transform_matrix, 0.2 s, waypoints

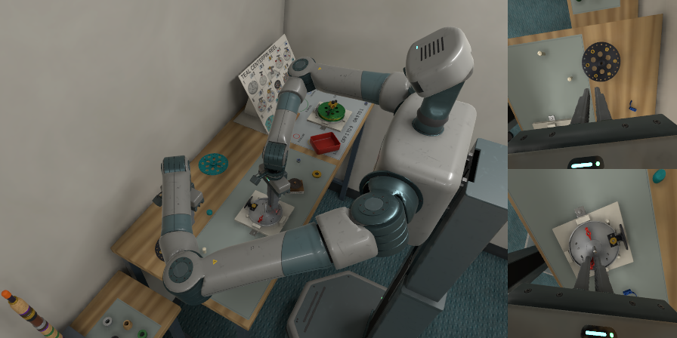R 435 -6 48, 0 0 -100, 87 -50 0, 11. L 632 236 107, 0 0 -100, 100 0 0, 13. Base. Camera 85 754 1139, 33 -59 -73, -87 -49 -1
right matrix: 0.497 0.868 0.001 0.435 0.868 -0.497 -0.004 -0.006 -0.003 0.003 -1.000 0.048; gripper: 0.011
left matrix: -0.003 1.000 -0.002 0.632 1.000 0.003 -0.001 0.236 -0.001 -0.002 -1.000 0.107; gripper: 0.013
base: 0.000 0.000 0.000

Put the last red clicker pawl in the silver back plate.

right matrix: 0.497 0.868 0.001 0.435 0.868 -0.497 -0.004 -0.006 -0.003 0.003 -1.000 0.038; gripper: 0.000
left matrix: -0.004 1.000 -0.002 0.632 1.000 0.004 -0.001 0.236 -0.001 -0.002 -1.000 0.107
